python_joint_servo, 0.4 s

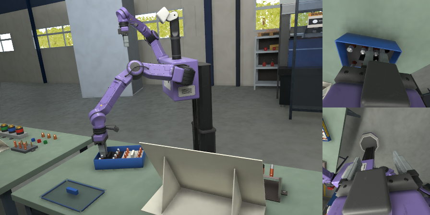R joints 170 41 55 88 34 -159 112, 353 -235 1441, 0 0 -100, 0 -100 0, 94. L joints 108 -9 -29 71 57 -57 -32, 583 336 894, -1 0 -100, -27 -96 0, 20. Torso joints 833. Base. Camera 481 1618 1478, -17 -95 -27, -98 20 -8
right.servo_j([2.963, 0.708, 0.964, 1.537, 0.601, -2.769, 1.948])
right.gripper.move(0.094)
left.servo_j([1.876, -0.164, -0.500, 1.236, 0.990, -0.987, -0.561])
left.gripper.move(0.020)
torso.move(0.833)
base.move(0.000, 0.000, 0.000)

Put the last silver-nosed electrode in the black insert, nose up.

left.servo_j([1.896, -0.168, -0.501, 1.248, 0.990, -0.998, -0.557])
left.gripper.move(0.028)
